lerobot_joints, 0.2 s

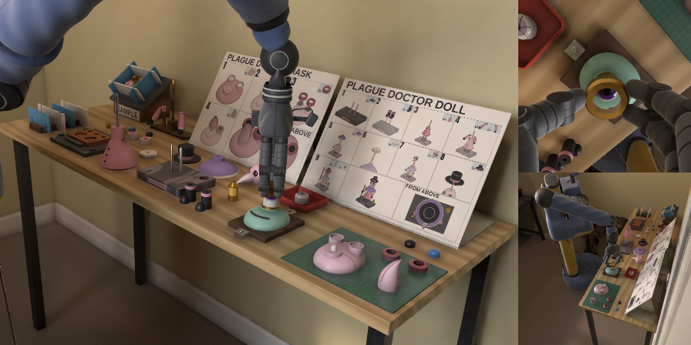R joints 41 139 -64 128 -60 20 -90, 188 -760 98, -1 0 -100, -100 -4 1, 40, tips 0 -31 177, 15 31 178, -15 31 178. Torso joints 507. Base. Camera -953 -822 559, 93 7 -36, 10 -99 5
{"j1.pos": 40.9, "j2.pos": 138.8, "j3.pos": -64.4, "j4.pos": 127.7, "j5.pos": -59.7, "j6.pos": 20.1, "j7.pos": -89.7, "grip.pos": 26, "thumb_x.pos": 0.0, "thumb_y.pos": -31.1, "thumb_z.pos": 176.8, "index_x.pos": 15.2, "index_y.pos": 31.3, "index_z.pos": 178.3, "middle_x.pos": -15.2, "middle_y.pos": 31.2, "middle_z.pos": 178.2, "t1.pos": 507.3, "forward.pos": 0.0, "left.pos": 0.0, "turn_left.pos": 0.0}

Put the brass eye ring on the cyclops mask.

{"j1.pos": 41.4, "j2.pos": 139.0, "j3.pos": -64.8, "j4.pos": 127.8, "j5.pos": -59.3, "j6.pos": 19.9, "j7.pos": -90.6, "grip.pos": 17, "thumb_x.pos": 0.0, "thumb_y.pos": -16.3, "thumb_z.pos": 172.1, "index_x.pos": 15.2, "index_y.pos": 17.5, "index_z.pos": 174.4, "middle_x.pos": -15.2, "middle_y.pos": 19.1, "middle_z.pos": 175.3, "t1.pos": 507.3, "forward.pos": 0.0, "left.pos": 0.0, "turn_left.pos": 0.0}
